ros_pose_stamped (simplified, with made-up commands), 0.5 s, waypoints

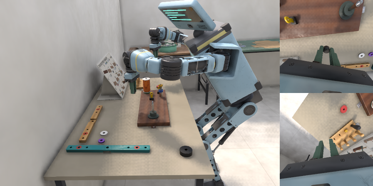R 411 -339 212, 0 1 -100, 50 87 1, 20. L 556 216 149, 0 1 -100, 34 94 1, 21. Base. Camera 420 1377 617, 8 -92 -38, -100 -5 -7
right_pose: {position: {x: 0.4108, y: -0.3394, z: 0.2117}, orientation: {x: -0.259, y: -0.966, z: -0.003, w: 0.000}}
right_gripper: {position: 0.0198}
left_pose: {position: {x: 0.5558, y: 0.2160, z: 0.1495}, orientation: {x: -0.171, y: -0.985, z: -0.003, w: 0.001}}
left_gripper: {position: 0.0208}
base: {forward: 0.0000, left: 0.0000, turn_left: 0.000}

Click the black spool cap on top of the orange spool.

right_pose: {position: {x: 0.4108, y: -0.3396, z: 0.2114}, orientation: {x: -0.259, y: -0.966, z: -0.003, w: 0.000}}
left_pose: {position: {x: 0.5076, y: 0.0319, z: 0.1895}, orientation: {x: -0.171, y: -0.985, z: -0.001, w: 0.001}}
left_gripper: {position: 0.0006}
